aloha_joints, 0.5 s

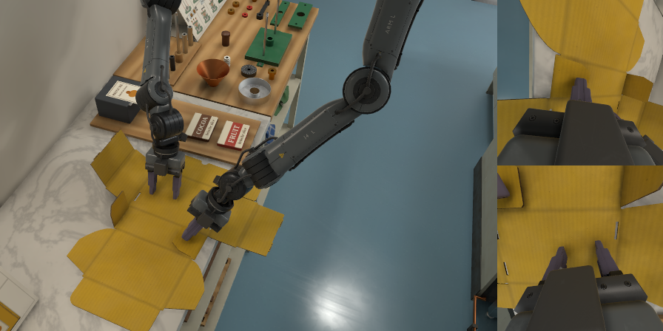R joints 26 17 -58 61 -27 -42 58, 487 -93 18, 29 12 -95, 39 -92 0, 56. L joints 35 14 -75 48 -12 -15 107, 560 52 27, 49 -36 -80, 19 -85 50, 0. Torso joints 671. Base. Camera 1053 523 1078, -56 -35 -75, -57 82 5
[0.609, 0.247, -1.308, 0.845, -0.214, -0.255, 1.868, 0.00, 0.450, 0.291, -1.019, 1.069, -0.477, -0.735, 1.005, 0.60, 0.671, 0.000, 0.000, 0.000]

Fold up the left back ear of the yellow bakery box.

[0.666, 0.379, -1.318, 1.137, -0.400, -0.597, 1.944, 0.00, 0.447, 0.283, -1.032, 1.046, -0.457, -0.722, 0.996, 0.60, 0.670, 0.000, 0.000, 0.000]
